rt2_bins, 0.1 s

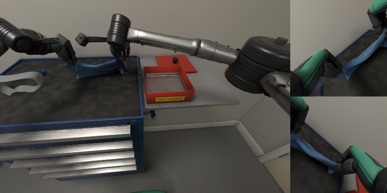R 624 62 1049, 29 4 -96, 95 13 29, 0, tips 14 37 125, 21 49 125, 4 47 126, -12 47 121, -28 49 109. L 619 251 1049, 30 -3 -95, -95 10 -30, 0, tips 13 -38 125, 20 -50 125, 3 -47 126, -12 -47 122, -28 -49 109. Base. Head -6 39. Camera 136 -8 1305, 70 -7 -71, -10 -100 1

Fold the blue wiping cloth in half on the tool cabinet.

0 118 128 120 129 123 128 255 128 128 128 128 128 128 128 128 128 128 128 128 128 128 128 117 128 120 128 123 128 255 128 128 128 128 128 128 128 128 128 128 128 128 128 128 128 128 128 128 128 128
